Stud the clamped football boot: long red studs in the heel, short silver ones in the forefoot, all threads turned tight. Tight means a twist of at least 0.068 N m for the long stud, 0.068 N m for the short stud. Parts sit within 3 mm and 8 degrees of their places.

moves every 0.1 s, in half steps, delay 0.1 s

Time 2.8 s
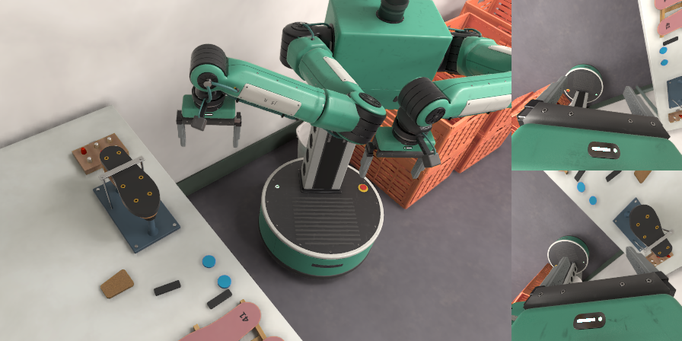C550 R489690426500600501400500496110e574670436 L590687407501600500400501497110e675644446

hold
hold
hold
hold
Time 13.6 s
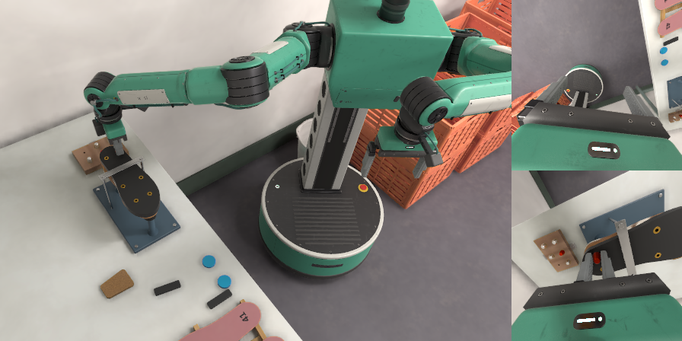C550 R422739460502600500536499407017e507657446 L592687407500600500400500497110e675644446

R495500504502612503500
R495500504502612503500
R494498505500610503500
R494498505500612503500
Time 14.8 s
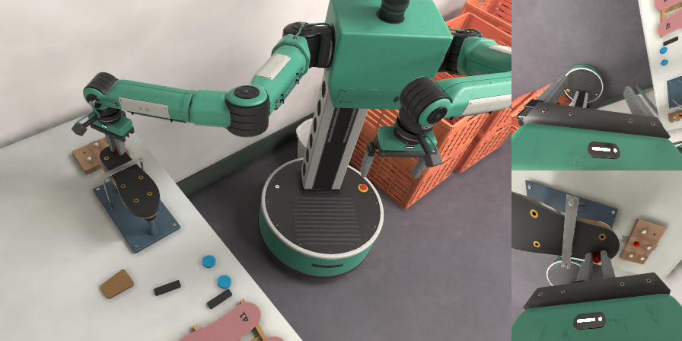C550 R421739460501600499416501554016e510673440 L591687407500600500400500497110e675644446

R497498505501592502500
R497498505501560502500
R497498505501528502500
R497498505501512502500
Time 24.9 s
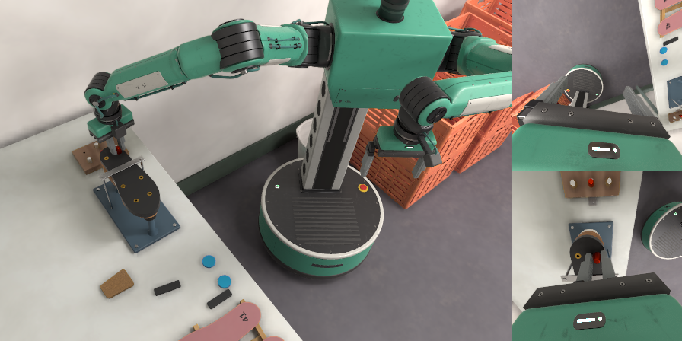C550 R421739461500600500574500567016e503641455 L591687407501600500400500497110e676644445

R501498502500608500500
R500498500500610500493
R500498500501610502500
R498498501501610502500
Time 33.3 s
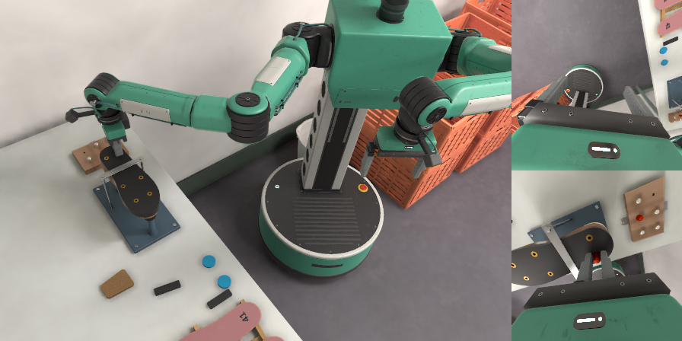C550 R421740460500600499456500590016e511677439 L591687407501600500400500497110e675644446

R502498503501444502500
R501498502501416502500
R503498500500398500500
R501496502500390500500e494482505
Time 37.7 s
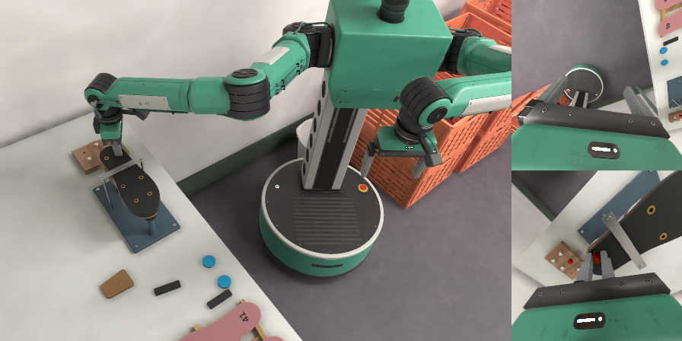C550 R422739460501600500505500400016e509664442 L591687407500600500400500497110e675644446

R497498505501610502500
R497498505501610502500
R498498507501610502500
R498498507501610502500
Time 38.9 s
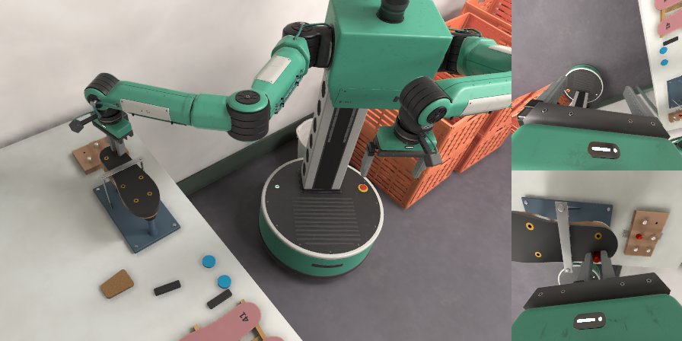C550 R421740460500600500424500565016e511676439 L591687407500600500400500497110e675644446

R501498504500526500500
R500498503500514500500
hold
hold
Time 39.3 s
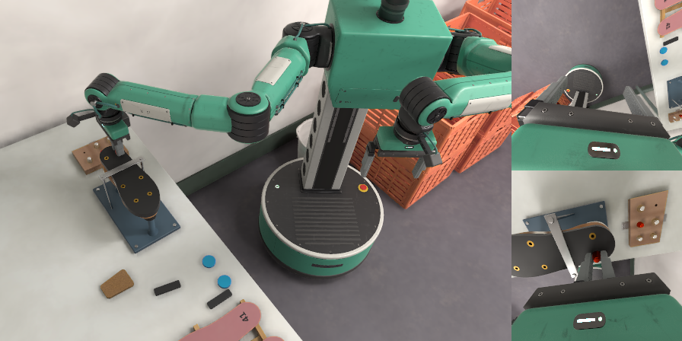C550 R421740460500600500440500580016e511677439 L591687407500600500400500497110e675644446

R500498503500500503511
R500496503
R501488504500498500500
R502476503500494500500
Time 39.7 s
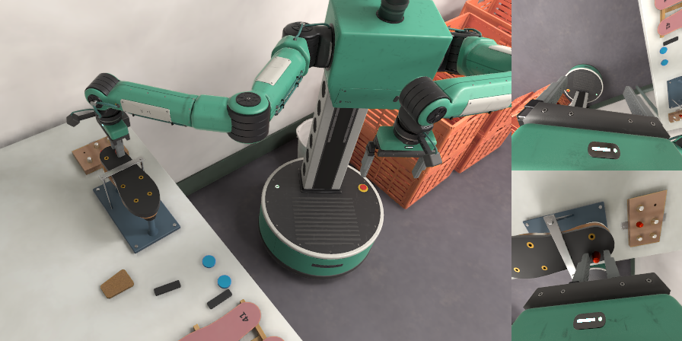C550 R421740461500600500440500580027e511677439 L591687407501600500400500497110e675644446

R502458503500470500500
R498444507500442500500
R481444525500414500500
R463456544500396500500
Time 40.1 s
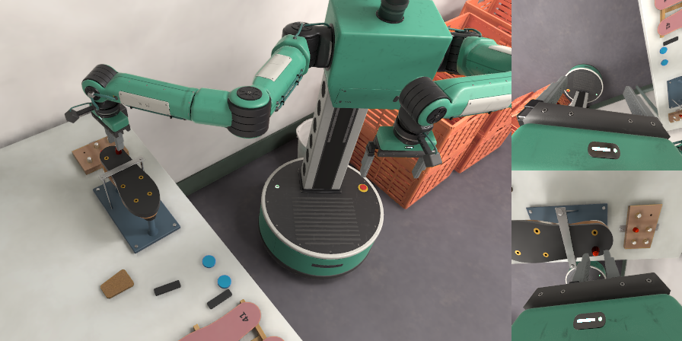C550 R421732461500600500424500565027e510672440 L591687407500600500400500497110e675644446

R452480558500388500500e444464536
R445500563500386500500e440474540
R447518562500386500500
R450534560500386503500
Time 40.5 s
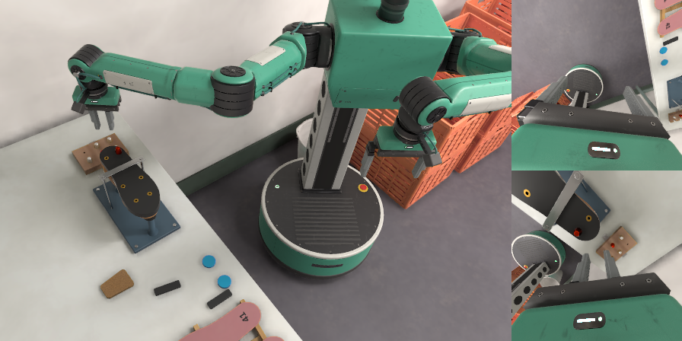C550 R411727472500600500401500488027e499664447 L591687407500600500400500497110e675644446

R458548551500386503500
R465558543501386502500
R475570533500386500500
R483576524498386501500
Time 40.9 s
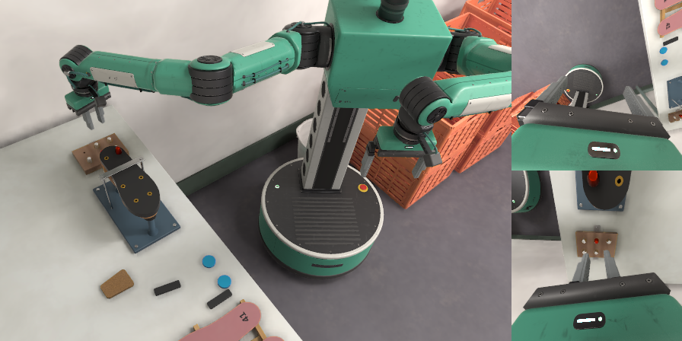C550 R400737483500600500445500416027e487665456 L591687407500600500400500497110e676644446

R491580515498384501500
R496580508500386503500
R501572504500386503500
R501560502500390500500
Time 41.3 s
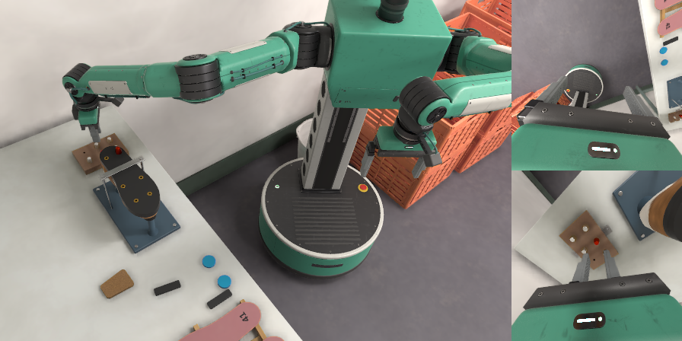C550 R397756486500600500528500404027e480668461 L591687407500600500400500497110e676644446

R501542502500410500500
R502524503498436501500
R504510502498466501500
R503500500500490500500
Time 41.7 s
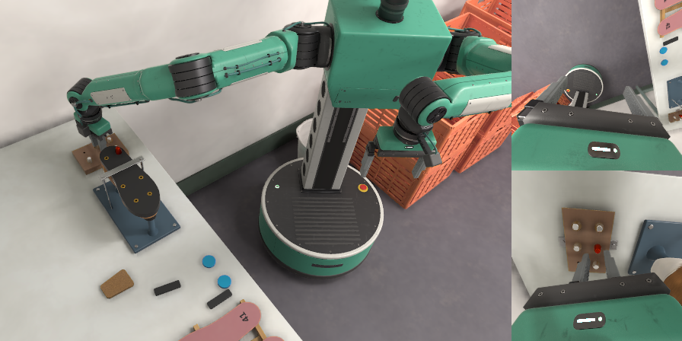C550 R397766486500600500582500443027e477669464 L591687407501600500400500497110e676644445

hold
hold
R502504503
R505510503
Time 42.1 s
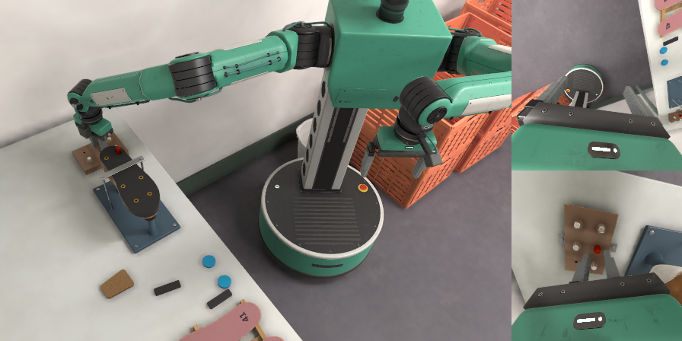C550 R397767486500600500585500447027e477669464 L591687407500600500400500497110e676644446

R504520502
R502528503
R502524503
R501516502
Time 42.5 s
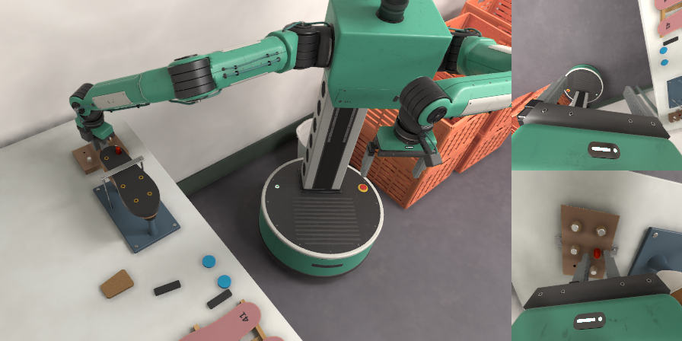C550 R398771486500600500585500447027e476672464 L591687407500600500400500497110e676644446

hold
hold
R504496502501500502482
hold
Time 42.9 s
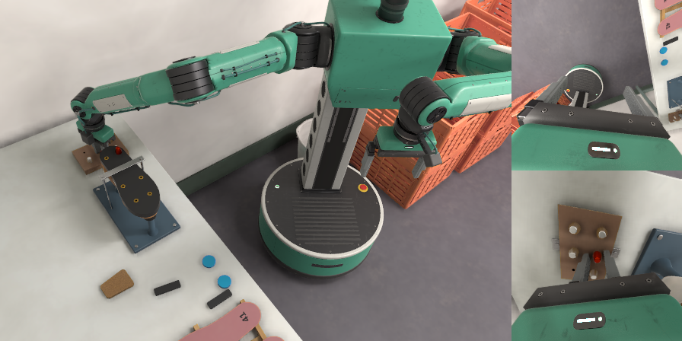C550 R398774486500600500585500447027e475673465 L591687407500600500400500497110e676644446

R501498502
hold
hold
hold
R502482503
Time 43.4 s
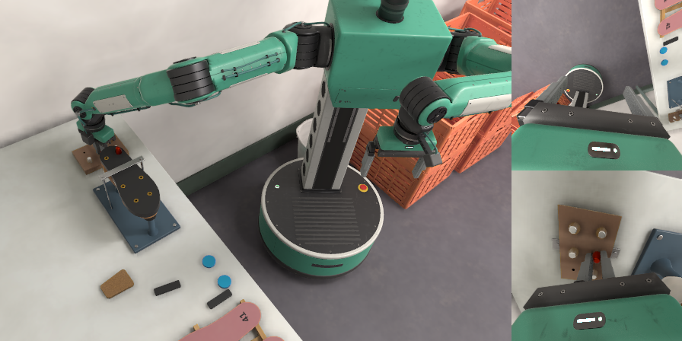C550 R398774486500600500585501447016e476673464 L591687407500600500400500497110e676644446

R502464503497500500500
R503436500
R503414500500496500500
R503398500500480500500
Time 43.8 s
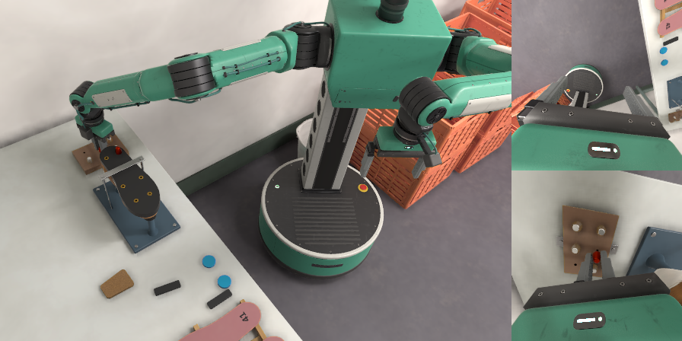C550 R398767487500600499585500447016e477668464 L591687407501600500400501497110e676644446

R504392499500460500500
R508392491500440500500
R512396480500428500500
R520404461500424500500
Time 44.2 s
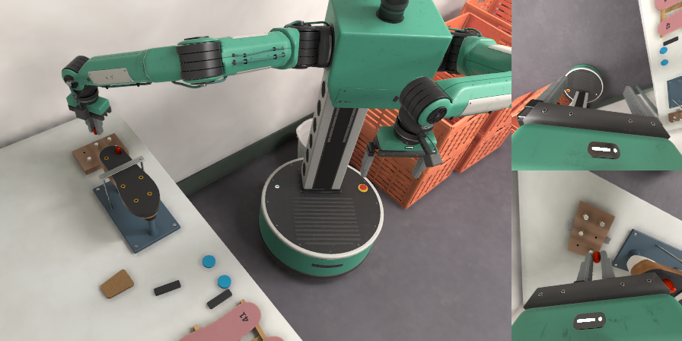C550 R398744485500600499596500473016e482655464 L591687407501600500400501497110e676644446

R529416444500422500500
R537438425500420500500
R543462415500422500500
R543486413500422500500
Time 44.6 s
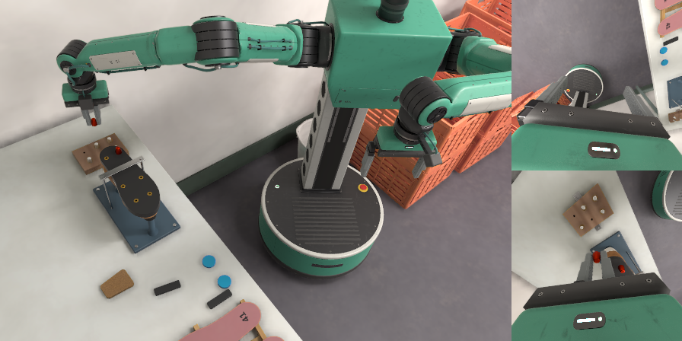C550 R404726473500600499595500531016e492643463 L591687407500600500400500497110e676644445

R539506423500426500500
R526518449500440500500
R513522477500456500500
R505514493497478500500
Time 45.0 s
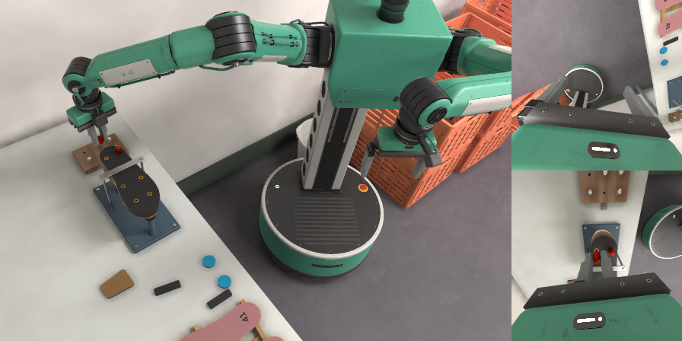C550 R412727457500600500565500576016e499639460 L591687407500600500400500497110e675644446

hold
R502496503500500500500
R502496503
hold
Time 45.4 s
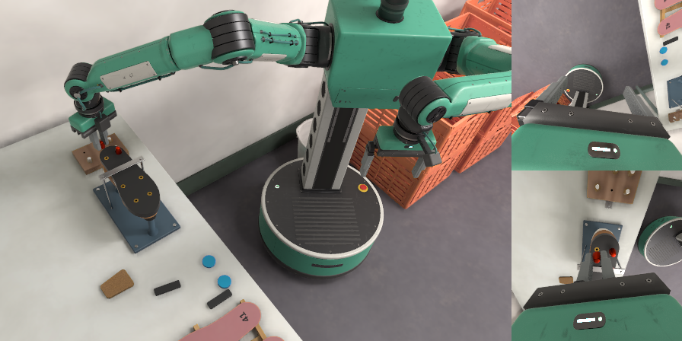C550 R412729456500600499557500582016e498639460 L591687407501600499400500497110e675644446

R503506500
R506516501
R507522499
R506522498
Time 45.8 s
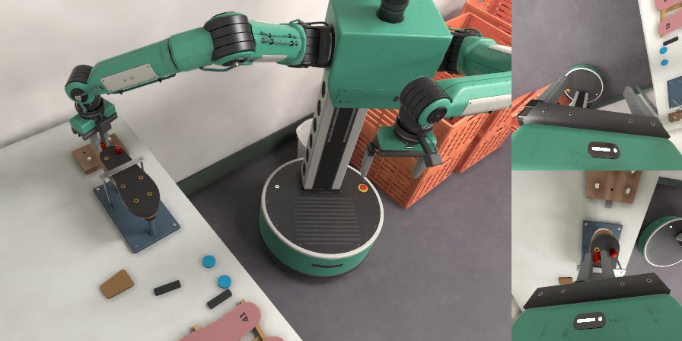C550 R413731456500600500557500582016e498640460 L591687407500600500400500497110e676644446

R504522499
R504520502
R504516502
R504512502
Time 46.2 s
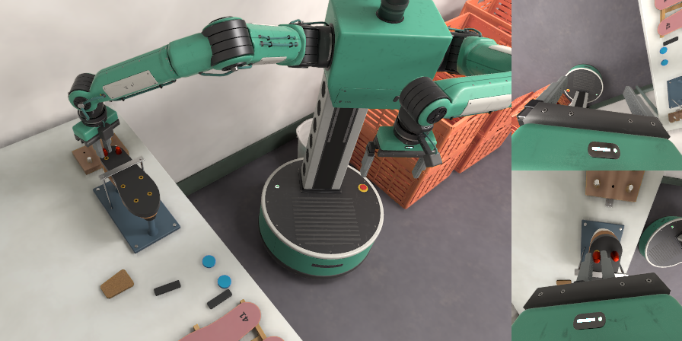C550 R413736455500600500557500582016e497642459 L591687407500600500400500497110e676644446

R501508502
R501504502
hold
hold
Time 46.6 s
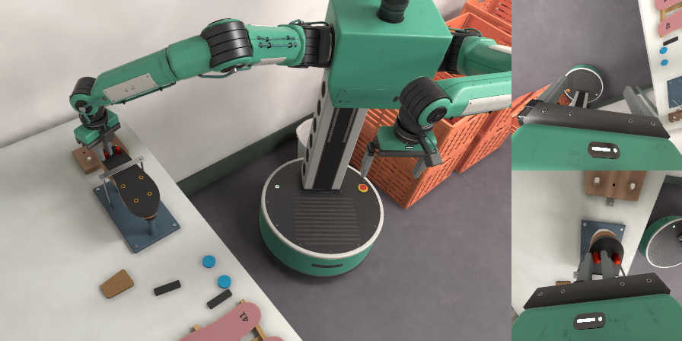C550 R413738455500600500557500582016e497643459 L591687407500600500400500497110e676644446

hold
R502500503500526500500
R502500503500554500500
R502500503501580502500
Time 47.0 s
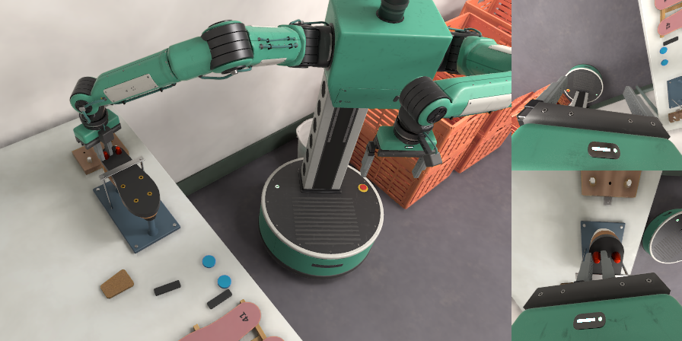C550 R413738455500600499568500574016e497643458 L591687407500600500400500497110e675644446

R502502503501600502500
R502502503500610500500
R502502503500612500500
R500502503500612500500
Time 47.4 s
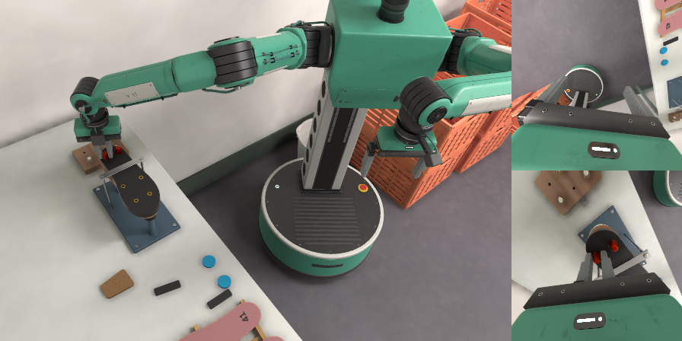C550 R414739455500600499600500508016e500649453 L591687407500600500400500497110e675644446

R500502503500612500500
R500502503500612500500
R500502503500610500500
R500502503502610499500
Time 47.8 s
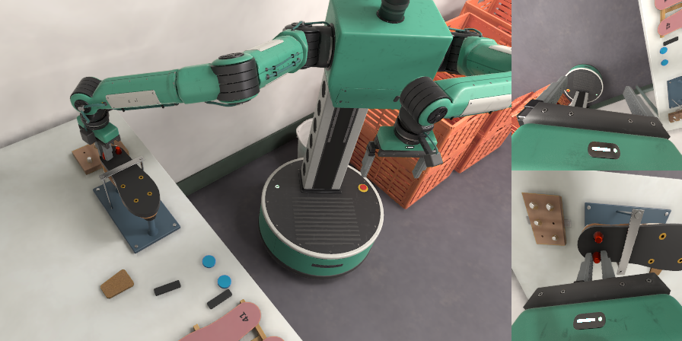C550 R414739455500600499573500432016e502657448 L591687407500600500400500497110e675644446

R500502503502612499500
R500502503501612502500
R498502504501612502500
R499502506501612502500
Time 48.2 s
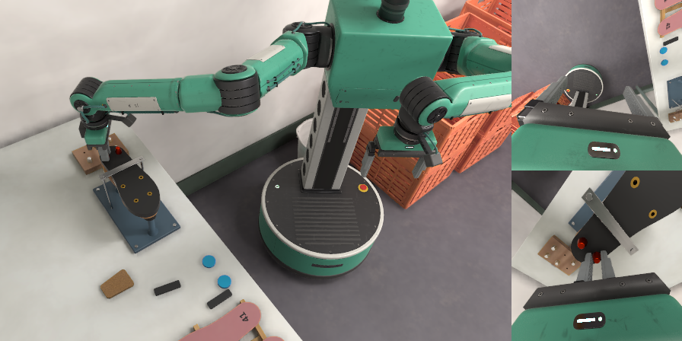C550 R414739454500600499499499400016e503663445 L591687407500600500400500497110e675644446

R499502506500612500500
R499502506500612500500
R499502506502612499500
R499502506502612499500
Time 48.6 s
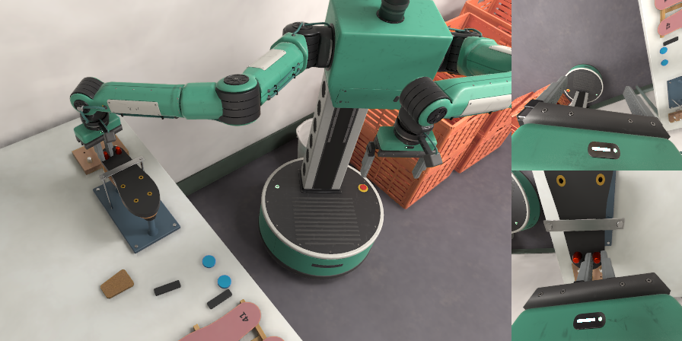C550 R414739454500600499425499434016e504668444 L591687407500600500400500497110e675644446

R501502507503612500500
R501502507503612500500
R501502507500612500500
R502502506500612500500
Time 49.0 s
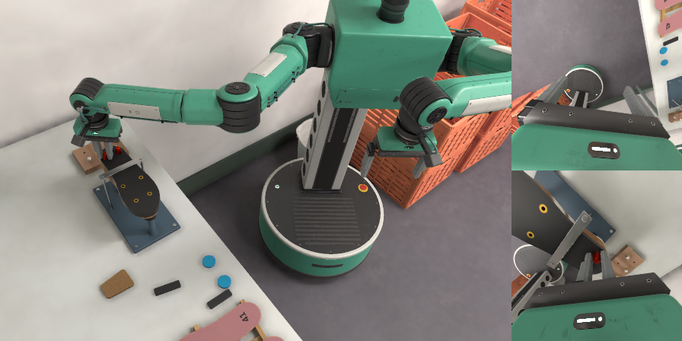C550 R414739454500600499401500513016e505673442 L591687407500600500400500497110e675644446

R502502506502610499500
R502502506502604499500
R502502506502592499500
R502502506500562500500
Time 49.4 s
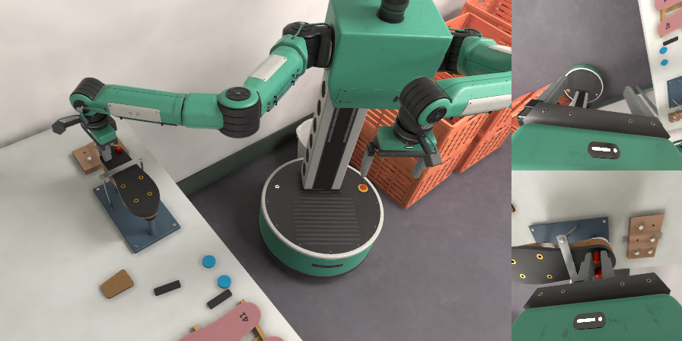C550 R414739454499600500439500579016e505676442 L591687407500600500400500497110e675644446

R502502506500524500510
R502502506502480499508
R504500505502444499500
R504496502500416500500
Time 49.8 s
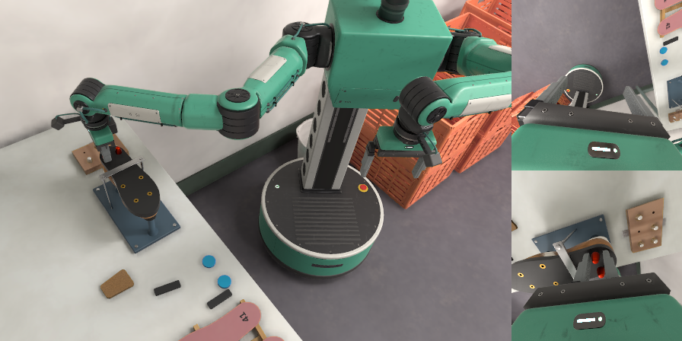C550 R414740455500600500443500582024e505677442 L591687407501600500400500497110e675644446

R503494500500400500500
R503496500501392502500
R501498502501390502500
R501496502500390500500
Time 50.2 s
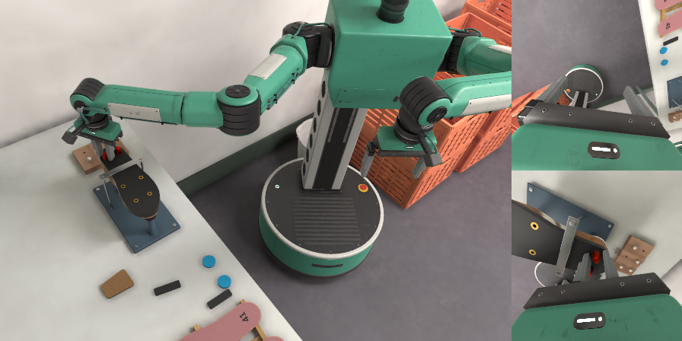C550 R414740455500600500402500521024e505675442 L591687407500600500400500497110e676644446

R502496503500390500500
R502496503500388500500e495478507
R501496502500388500500
R501496502498390501500
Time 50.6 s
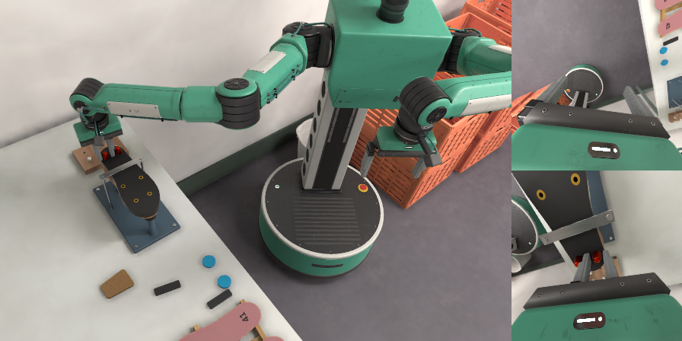C550 R414739455500600500419500441024e505670443 L591687407501600500400500497110e675644446

R502498503498390501500
R502496503500390500500
R501496502501390502500
R501496502501390502500
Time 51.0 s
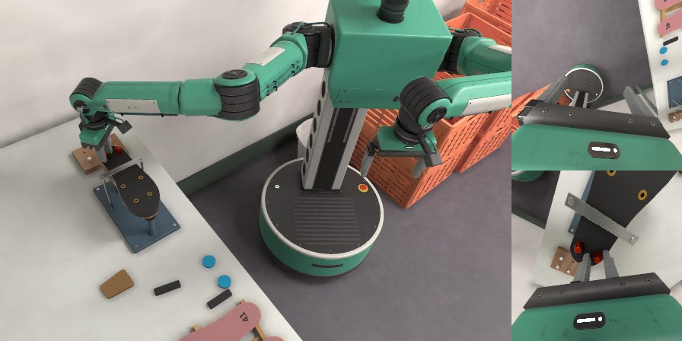C550 R414739455500600500490500401024e504665444 L591687407500600500400500497110e675644446

R504496502500390500500
R501496502500390500500
R501498502500390500500
R501498502500390500500
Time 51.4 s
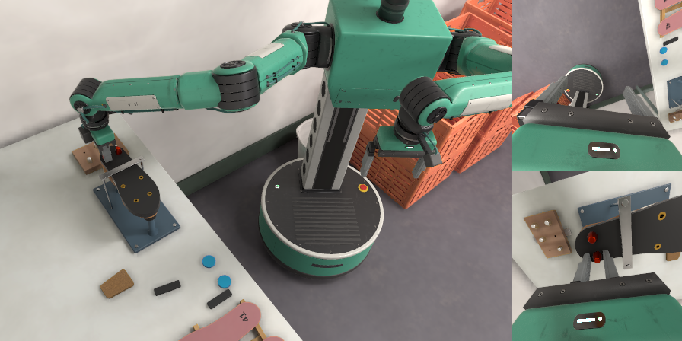C550 R414739455500600500567501426024e503660446 L591687407500600500400500497110e675644446

R502496503500390500500
R502496503500390500500
R502496503499390498500
R501496502500388500500
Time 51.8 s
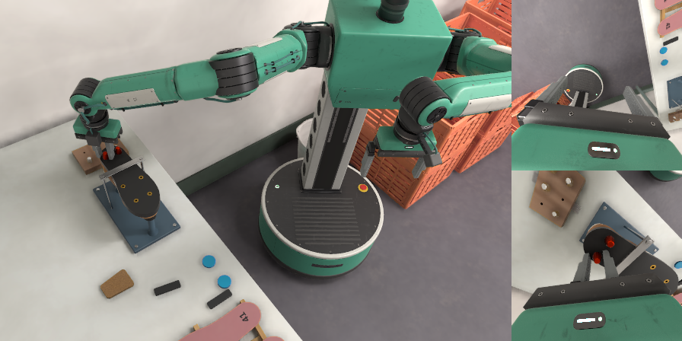C550 R414739455500600500600500500024e501654450 L591687407500600500400500497110e675644446

R501496502498390501500
R502496503500396500500
R502496503500410500500
R503496500500444500500
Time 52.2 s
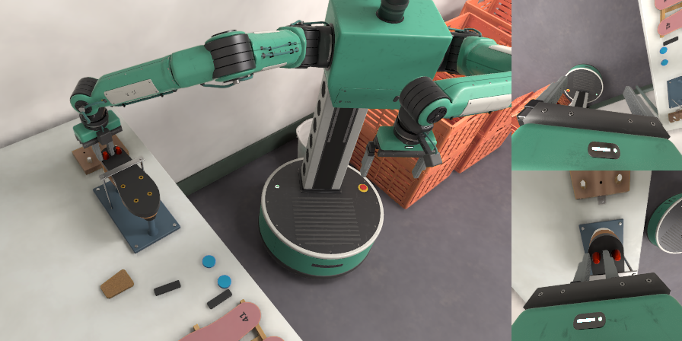C550 R413739455500600500569500572024e499647455 L591687407500600500400500497110e676644446

hold
R501498502
hold
R502498503500504500486
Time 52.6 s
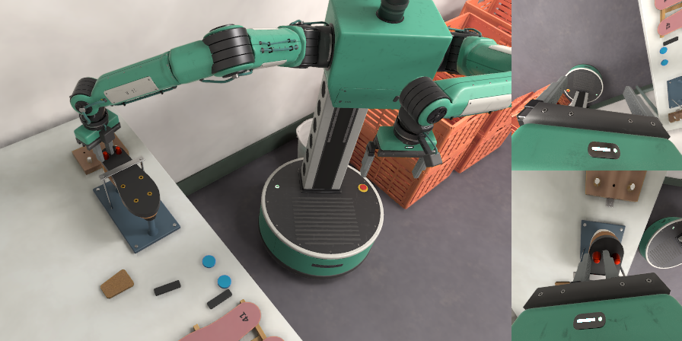C550 R413739455500600500557500582024e498645457 L591687407500600500400500497110e676644446

R502498503500526500500
R502498503500552500500
R502498503500580500500
R502498503500600500493
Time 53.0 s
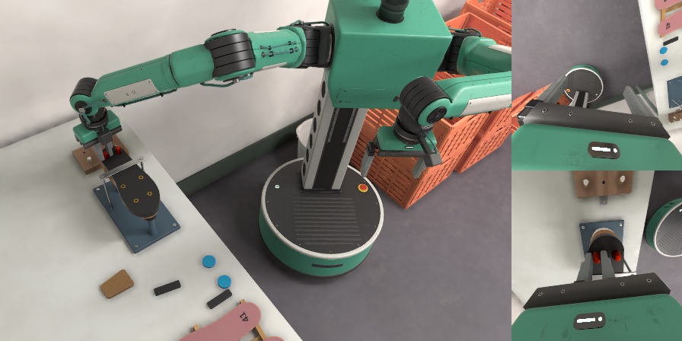C550 R413739455500600500577500564016e499647455 L591687407500600500400500497110e676644446

R501498502500608500500
R501498502500610500500
R501498502500610500500
R501498502501610502500
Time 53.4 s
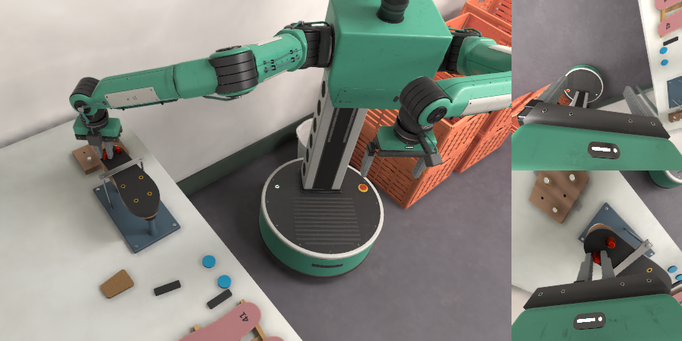C550 R414739455500600500599500487016e501653450 L591687407500600500400500497110e676644446

R500498503501610502500
R500498503500610500500
R500498503500610500500
R500498503501610502500
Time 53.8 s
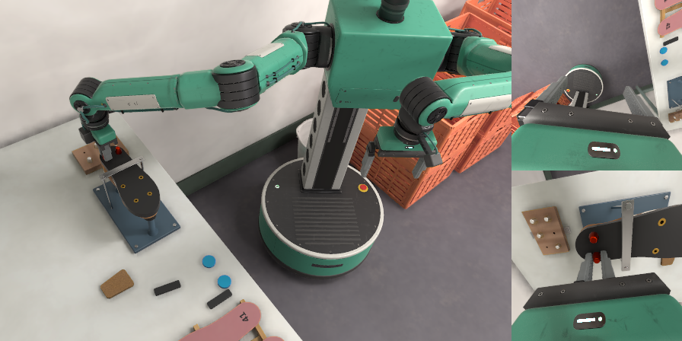C550 R414739455501600500556500417016e503660447 L591687407500600500400500497110e675644446

R500498503501610502500
R500498503501610502500
R501498504500610500500
R499498506500610500500
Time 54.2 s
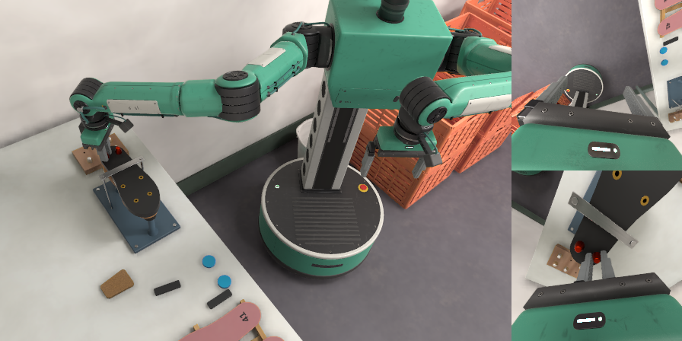C550 R414739454500600500477500403016e504666444 L591687407500600500400500497110e675644446

R499498506501610502500
R499498506501610502500
R501498504500610500500
R502498506500612500500
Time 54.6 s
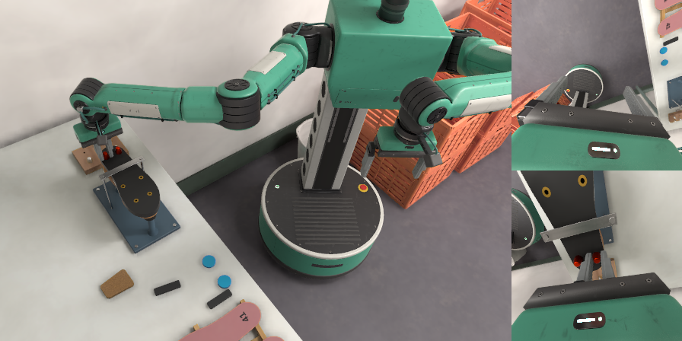C550 R414739454500600499412500452016e505671443 L591687407500600500400500497110e675644446

R502498506500610500500
R502498506502610499500
R502498506502610499500
R502498506500610500500
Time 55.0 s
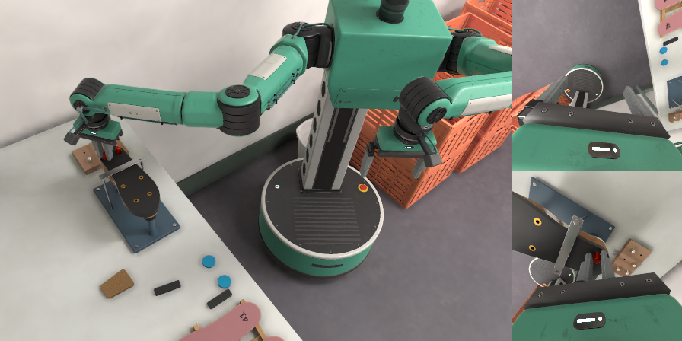C550 R414739454500600500406500533016e505674442 L591687407501600500400500497110e675644446

R502498506500604500500
R504498505502592499500
R504498505502560499500
R504498505500522500510
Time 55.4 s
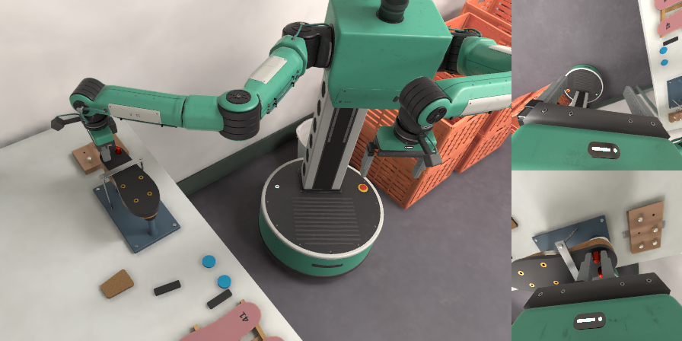C550 R414739454499600500451500587016e505677441 L591687407501600500400501497110e676644446

R504498505500480500508
R502498503500444500500
R502498503500416500500
R502498503500398500500
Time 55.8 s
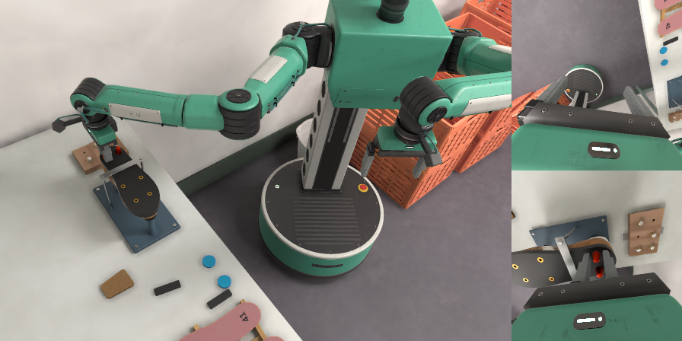C550 R414739455499600500432500573024e505677441 L591687407500600500400500497110e676644446

R501496502500392500500e498484504
R501496502500390500500
R501496502501388502500
R502496503501390502500
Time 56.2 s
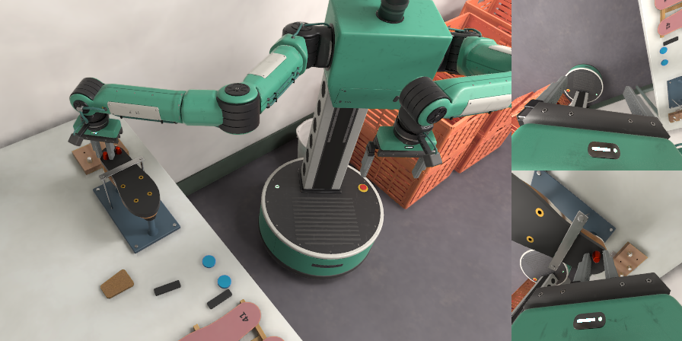C550 R414739455500600500400500500024e505673442 L591687407500600500400500497110e675644446

R504498502500390500500
R502498503500390500500
R501496502500390500500
R501496502500390500500
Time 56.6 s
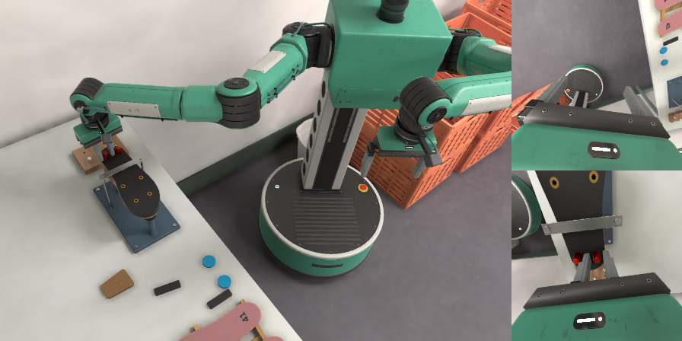C550 R414739455500600500433500426024e505670443 L591687407500600500400500497110e675644446

R501496502498390501500
R501496502498390501500e496476508
R502498503501390502500
R502496503501390502500
